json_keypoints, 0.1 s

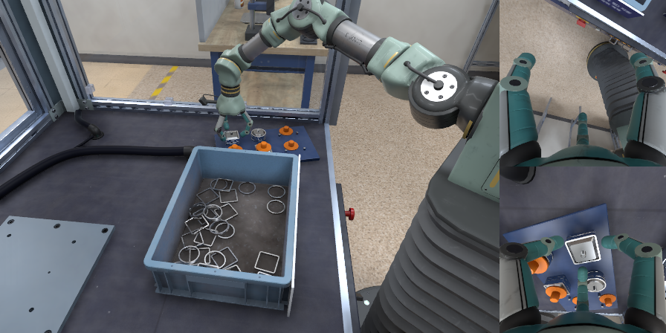R 61 -781 46, 5 0 -100, -99 -11 -5, 63, tips 0 -40 142, 34 20 141, -34 19 142. L 481 107 377, 0 0 -100, 0 -100 0, 142, tips 0 82 147, 71 -41 147, -71 -41 147. Base. Camera 702 -100 703, -55 -51 -65, -68 74 0
{"right": {"points": [55.0, -781.2, 166.2, 101.8, -776.3, 48.3, 19.7, -785.6, 44.4], "thumb": [0.0, -39.8, 141.7], "index": [34.1, 19.6, 141.3], "middle": [-33.9, 19.3, 141.5]}, "left": {"points": [481.4, 107.2, 497.4, 481.3, 26.3, 377.3, 481.0, 188.4, 377.5], "thumb": [0.0, 82.0, 146.6], "index": [71.1, -41.1, 146.5], "middle": [-71.1, -41.1, 146.5]}, "base": [0.0, 0.0, 0.000]}

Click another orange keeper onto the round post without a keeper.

{"right": {"points": [43.0, -773.2, 199.5, 80.6, -769.4, 80.8, 13.8, -777.0, 78.4], "thumb": [0.0, -30.8, 135.7], "index": [24.1, 13.6, 132.3], "middle": [-23.8, 14.3, 132.5]}, "left": {"points": [481.3, 107.5, 497.5, 481.1, 26.6, 377.4, 480.8, 188.7, 377.6]}}
